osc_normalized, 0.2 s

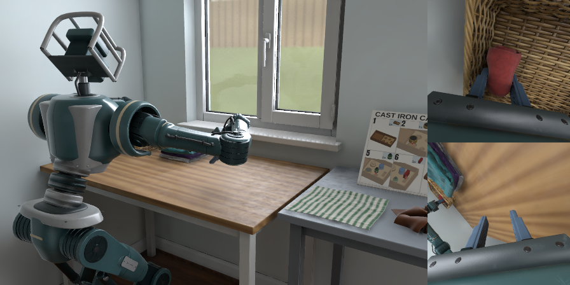R 406 -261 868, 11 69 -71, -35 -65 -68, 42. L 614 437 809, 2 26 -96, -8 -96 -26, 38. Base. Camera -847 -1060 1291, 82 51 -24, 53 -85 -1

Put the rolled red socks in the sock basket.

[0.000, 0.000, 0.000, 0.000, 0.000, 0.000, 0.24, -0.001, -0.030, 0.003, -0.059, -0.002, 0.002, 0.15, 0.000, 0.000, 0.000]
